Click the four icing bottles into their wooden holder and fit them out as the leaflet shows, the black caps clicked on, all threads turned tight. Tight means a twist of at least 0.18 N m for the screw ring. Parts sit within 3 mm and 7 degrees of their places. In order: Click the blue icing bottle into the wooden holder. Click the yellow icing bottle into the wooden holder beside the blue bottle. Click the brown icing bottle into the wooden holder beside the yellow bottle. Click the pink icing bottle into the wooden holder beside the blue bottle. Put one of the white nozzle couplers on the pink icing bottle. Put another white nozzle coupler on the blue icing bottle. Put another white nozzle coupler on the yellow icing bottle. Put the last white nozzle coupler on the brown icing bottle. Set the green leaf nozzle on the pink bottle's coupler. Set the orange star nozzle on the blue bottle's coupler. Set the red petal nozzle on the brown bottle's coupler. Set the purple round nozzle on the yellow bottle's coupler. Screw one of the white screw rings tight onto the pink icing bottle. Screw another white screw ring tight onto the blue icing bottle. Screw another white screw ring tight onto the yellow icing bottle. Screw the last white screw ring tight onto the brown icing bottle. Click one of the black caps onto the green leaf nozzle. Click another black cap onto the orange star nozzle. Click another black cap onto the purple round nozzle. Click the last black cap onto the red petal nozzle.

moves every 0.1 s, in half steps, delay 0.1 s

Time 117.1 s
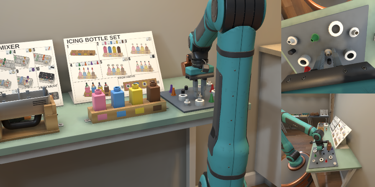C518 R557622608500600500406500465023

R493450493
R468414484
R438392473
R404386460
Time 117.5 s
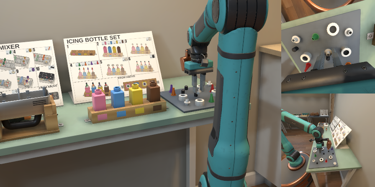C518 R555614607500600500406500465023

R378394449
R361410442
R350424438
R345436435
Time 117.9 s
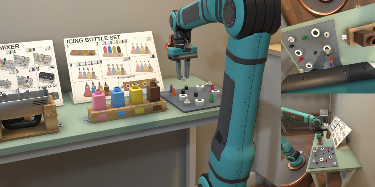C518 R536598599501600501406501465023

R342444435
R338452434
R336460433
R336466433
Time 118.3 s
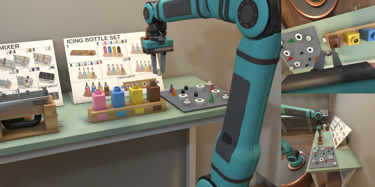C518 R507588588501600501406501465023

R335472431
R335476431
R335482431
R336492433
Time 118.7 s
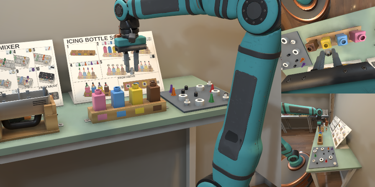C518 R485584579501600501406501465023

R346500436
R371512445
R402522458
R442530474
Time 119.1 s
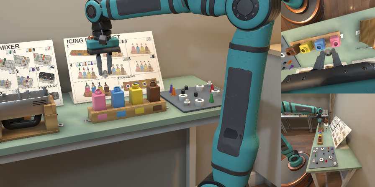C518 R459585569501600501406501465023

R471530487
R490528496
R499524499
R501518499
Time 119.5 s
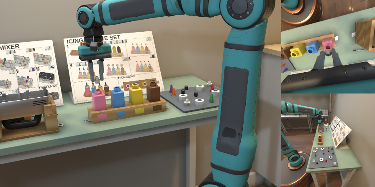C518 R455590568500600500406500465023

R501512499
hold
hold
hold
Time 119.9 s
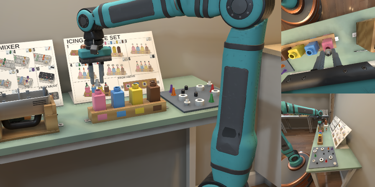C518 R455592568500600500406500465023

hold
R503508500
R504516498
R503522497
R503522497
R501520499
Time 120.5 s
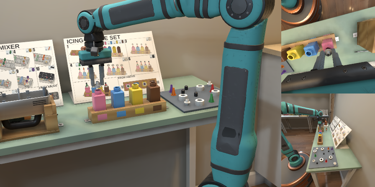C518 R456594567500600500406500465023

R501518499
R501514499
R501512499
hold
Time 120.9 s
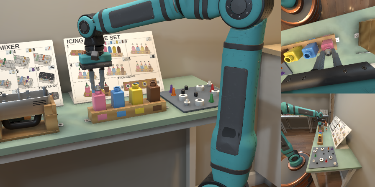C518 R456597567500600500406500465023

hold
hold
R503502500500500500510
hold
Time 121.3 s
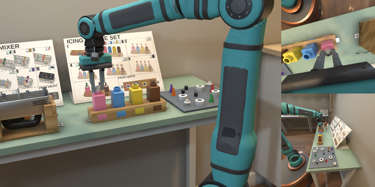C518 R456598567500600500406500465023

hold
hold
R501496499
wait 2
R501476499
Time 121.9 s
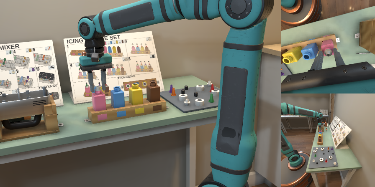C518 R456598567500600500406500465033

R507456501
R531440507
R564440516
R604450526
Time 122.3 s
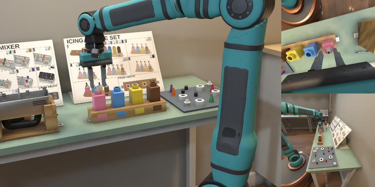C518 R457594568500600500406500465033

R636466536
R656482541
R664494543
R666502542
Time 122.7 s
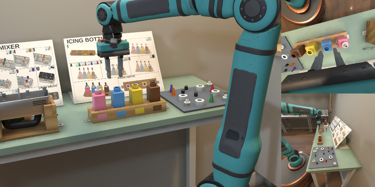C518 R475587573500600500406500465033

R667508543
R667514543
R667518543501500499503
R666520542
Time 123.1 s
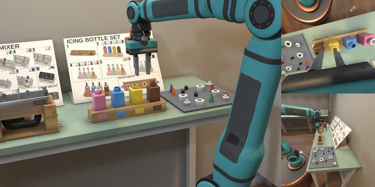C518 R504589580499600500406499465033

R666524542
R666526542
R666528545501500496500
R666532545
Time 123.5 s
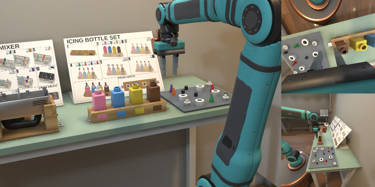C518 R530592587499600500406498465036

R666534545
R666538542
R664540541
R660544539
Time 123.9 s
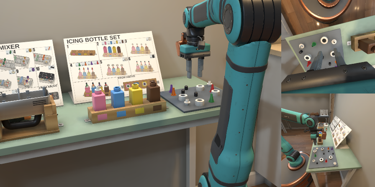C518 R553597593499600500406499465036

R650546538
R624548531
R594546525
R556542513
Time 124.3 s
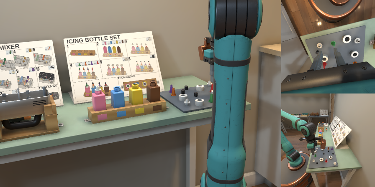C518 R576604600499600500406499466036

R529536507
R510530501
R504524498
R501518499
